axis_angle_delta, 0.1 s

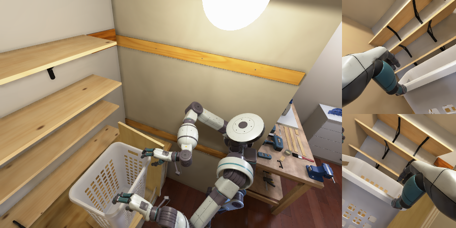R 599 395 1408, 67 10 -74, 73 11 68, 70, tips 22 13 153, 30 105 155, 6 103 155. L 590 690 1404, 79 14 -60, -59 -10 -80, 71, tips 21 -12 153, 30 -104 155, 6 -103 154. Camera 279 963 2312, 26 -74 -62, -92 -38 8

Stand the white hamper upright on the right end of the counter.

right position: 0.4 0.2 -3.1; gripper: 6.3; thumb: 0.0 0.4 0.0; index: 0.0 -0.4 0.0; middle: 0.0 -0.5 0.0
left position: 0.4 0.1 -3.2; rotation: 0.16 0.99 -0.02 0.3; gripper: 6.3; thumb: 0.0 -0.4 0.0; index: 0.0 0.4 0.0; middle: 0.0 0.5 0.0
